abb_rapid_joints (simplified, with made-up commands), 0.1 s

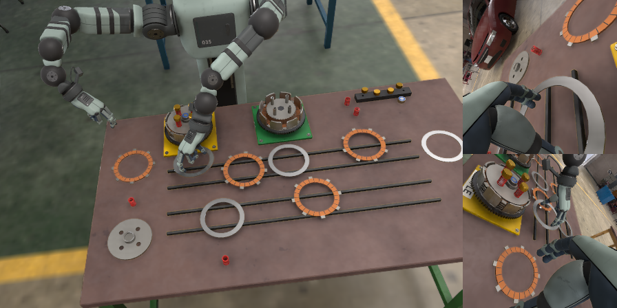R joints 158 73 32 91 69 -43 -127, 428 -405 158, -1 0 -100, 50 87 -1, 74, tips 13 -4 104, 20 83 105, 5 83 105, -8 33 55. L joints 116 -9 52 73 28 -7 -49, 564 -125 64, 9 8 -99, -63 78 0, 81, tips 11 6 104, 18 -88 104, 3 -87 105, -8 -34 56. Torso joints 659. Base. Camera 1363 12 1052, -63 -1 -78, 9 99 -9
T_ROB_R: MoveAbsJ [158.2,72.7,31.9,90.9,69.4,-42.8,-127.1], v10, fine, tool0;
T_ROB_R: g_MoveTo 74.4;
T_ROB_R: Set_thumb [12.9,-3.9,104.4];
T_ROB_R: Set_index [19.6,83.0,105.4];
T_ROB_R: Set_middle [5.1,83.1,105.2];
T_ROB_R: Set_ring [-8.0,33.5,55.1];
T_ROB_L: MoveAbsJ [115.8,-8.6,51.5,73.5,28.4,-7.3,-48.6], v10, fine, tool0;
T_ROB_L: g_MoveTo 80.6;
T_ROB_L: Set_thumb [10.5,6.4,104.3];
T_ROB_L: Set_index [18.5,-87.6,104.2];
T_ROB_L: Set_middle [3.0,-86.6,104.9];
T_ROB_L: Set_ring [-8.3,-33.8,55.8];
Set_torso [658.9];
Set_base [0.0,0.0,0.0];

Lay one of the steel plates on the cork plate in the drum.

T_ROB_R: MoveAbsJ [158.2,72.7,31.9,91.0,69.3,-42.8,-127.0], v10, fine, tool0;
T_ROB_R: Set_thumb [12.8,-4.2,104.3];
T_ROB_R: Set_index [19.6,82.9,105.4];
T_ROB_R: Set_middle [5.2,82.9,105.3];
T_ROB_R: Set_ring [-8.0,33.5,55.8];
T_ROB_L: MoveAbsJ [122.0,-5.8,53.4,76.3,29.7,-12.3,-48.2], v300, fine, tool0;
T_ROB_L: Set_thumb [11.3,26.0,94.9];
T_ROB_L: Set_index [19.6,-95.2,101.4];
T_ROB_L: Set_middle [1.7,-98.4,102.1];
T_ROB_L: Set_ring [-8.3,-33.3,55.1];
Set_base [0.1,0.1,0.0];
